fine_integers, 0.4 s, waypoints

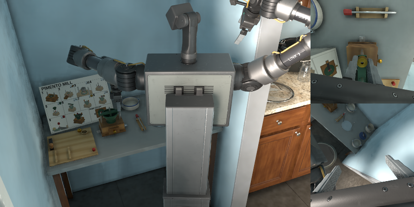R 218 -226 714, 52 20 -83, 85 -22 48, 110. L 446 399 146, 0 0 -100, -98 -18 0, 23. Base. Camera -1101 55 1201, 83 6 -55, 6 -100 -3
21786,-22570,71410,21727,18279,8148,11000,44604,39872,14555,24159,-20058,-16,2321,0,0,0

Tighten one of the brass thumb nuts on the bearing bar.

21708,-22553,71427,21723,18275,8153,11000,44614,39877,14641,24160,-20056,-17,3621,-12,3,-2
